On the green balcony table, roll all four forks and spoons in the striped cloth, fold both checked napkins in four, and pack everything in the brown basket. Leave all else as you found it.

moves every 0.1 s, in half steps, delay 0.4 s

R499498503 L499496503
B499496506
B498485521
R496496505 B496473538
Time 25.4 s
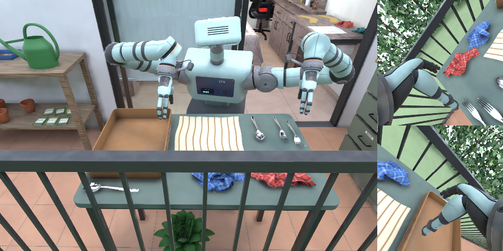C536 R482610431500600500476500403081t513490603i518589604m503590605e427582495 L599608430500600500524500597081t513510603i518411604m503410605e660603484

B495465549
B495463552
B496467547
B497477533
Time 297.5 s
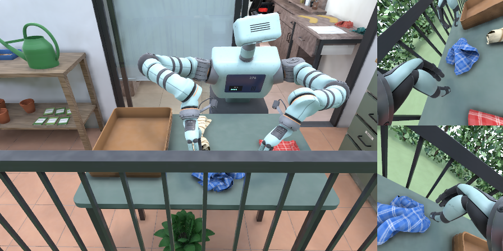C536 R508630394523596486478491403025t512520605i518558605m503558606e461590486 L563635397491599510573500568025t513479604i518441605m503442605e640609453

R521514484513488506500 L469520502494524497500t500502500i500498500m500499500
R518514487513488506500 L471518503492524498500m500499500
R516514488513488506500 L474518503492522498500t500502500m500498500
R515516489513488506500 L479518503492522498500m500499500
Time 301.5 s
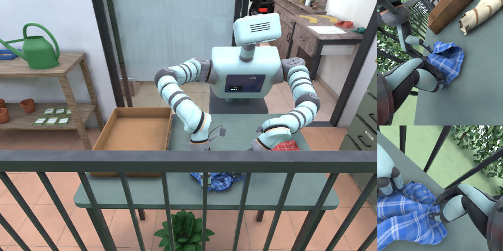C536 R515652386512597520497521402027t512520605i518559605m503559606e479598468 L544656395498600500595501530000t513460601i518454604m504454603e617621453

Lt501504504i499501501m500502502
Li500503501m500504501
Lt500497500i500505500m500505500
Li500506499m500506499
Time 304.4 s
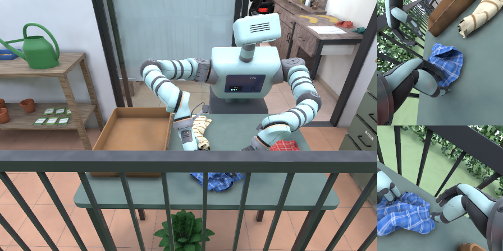C536 R507634392534594502496504400027t512520605i518559605m503559606e461594483 L544655396498600499596502527024t512478605i518443606m503442605e618620453

Lt501501500
R502498499
Lt502501500
hold
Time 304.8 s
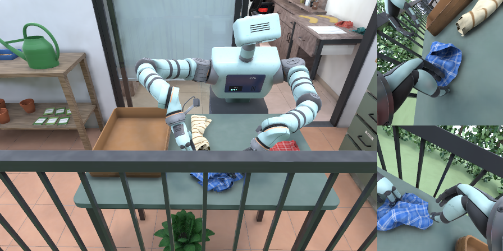C536 R503631396542591498496500400027t512520605i518559605m503559606e456595489 L544656396498600499596502527023t512478604i518443606m503442605e618621453

L504504502499500503500m500501500
L504506502499500505500
L504506502498500508500t502501501i499499499
L504506502498500508500t501499501i500501500m500501500
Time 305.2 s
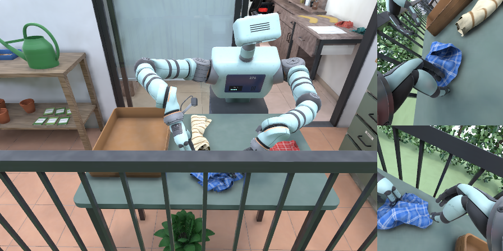C536 R503631396542591498496500400027t512520605i518559605m503559606e456596489 L544656396498600499596502527024t512479604i518443606m503442605e618621453

Lt501497499i500504499m500502499
Lt502489497i500509498m500504498
Lt502480494i499515496m500507498
Lt504472489i499518493m500509497
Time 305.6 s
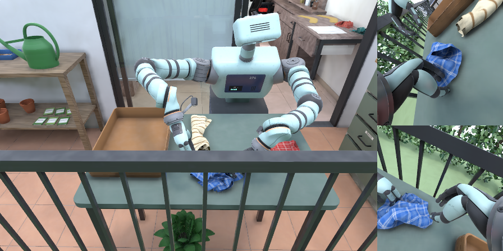C536 R503631396542591498496500400027t512520605i518559605m503559606e456596489 L544656396495600498596505527023t512478604i518443605m504443605e620622453

Lm500508497
Lt501491497i500507498m500504500
Lt501500501i500503500m500500502
Lt501506503i500499501m500497502
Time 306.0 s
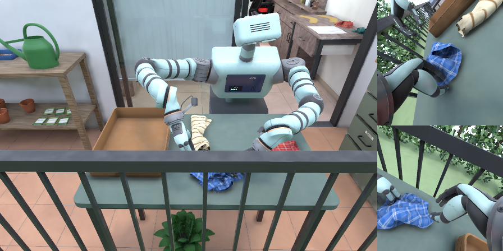C536 R503632396542591498496500400027t512520605i518559605m503559606e456596489 L544657396493600498596507527002t514466601i517454603m504448603e621623452

Lt501506503i500498501
Lt500507503i500496502m500496502
Lt500507503i500495502m500498502
Lt500508503i500495502
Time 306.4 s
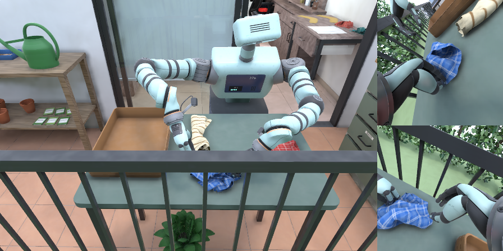C536 R503631396542591498496500400027t512520605i518559605m503559606e456596489 L544657396493600498596507527000t513462600i517455603m503453603e621624452

Lt500503502i500499501
Lt501495498i500505498m500502499
Lt502487495i500511496m500505498
Lt501490496i500509497m500504498
Lt502486493i499511495m500505498
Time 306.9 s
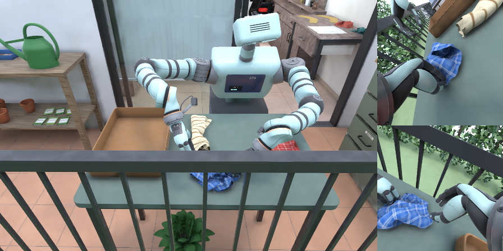C536 R503631396542591498496500400027t512520605i518559605m503559606e456596489 L544656396493600498596507527001t513465603i517452605m504451605e621623452

Lt503484492i499512494m500505498
Lt504481490i499515493m500506498
Lt505481490i499515493
Lt505481490m501506498
Li499515492m501506497
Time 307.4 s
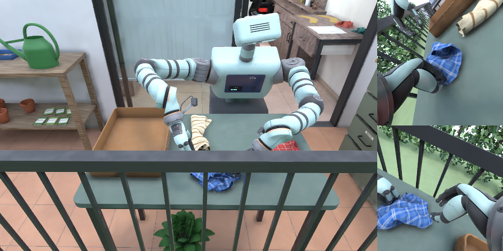C536 R503631396542591498496500400027t512520605i518559605m503559606e456596489 L543657396493600498596507527000t512460601i517456604m503455603e621623452

Lt506481489m501507497
hold
hold
hold
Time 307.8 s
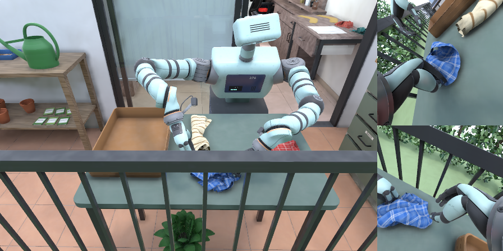C536 R503631396542591498496500400027t512520605i518559605m503559606e456596489 L544657396493600498596507527000t510458601i517459603m503455603e621624452

hold
Lt506481489
Li499511494
hold
Lm501508497
hold
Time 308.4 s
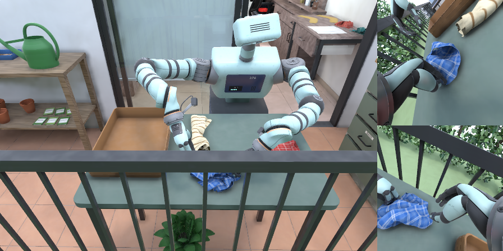C536 R503631396542591498496500400027t512520605i518559605m503559606e456596489 L544657396493600498596507527000t510458601i517463602m503455603e621623452

hold
Lm500509496
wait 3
Lt506481489
hold
hold
L504494502
L504486502
L502478503
L503472505
L504468507
R502496503 L506466506
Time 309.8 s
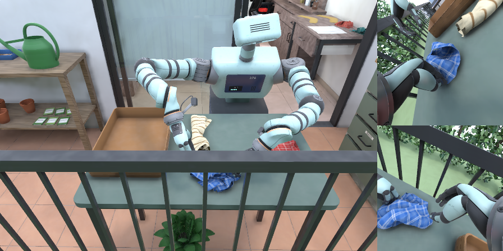C536 R503631396542591498496500400027t512520605i518559605m503559606e456596489 L544657396493600498596507527000t510457600i517465601m503454604e621623452

L507466505
L507466505
L506476506
hold
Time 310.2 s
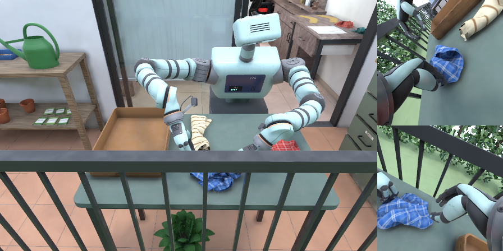C536 R503631396542591498496500400027t512520605i518559605m503559606e456595489 L544651396493600498596507527000t510456600i517465601m503454604e622620452

L502496503
hold
R502496503 L502494503
R496490509499500498500 L502478503500496500500
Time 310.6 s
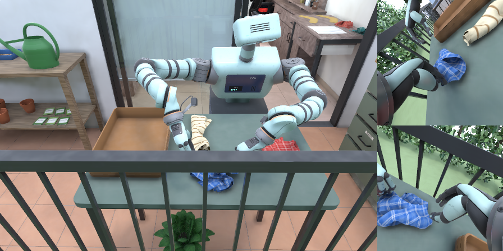C536 R503631396542591498496500400027t512520605i518559605m503559606e456595489 L545645397493600498596507527000t510456600i517465601m503454604e622618452

R491486512498500497500 L502462503500492500500
R488484516497500495500 L501456506500490500500
R488484516497500495500 L503454505502488499500
R490486515497500495500 L503454505501488497500
R492486514497500495500 L503456505499490498500
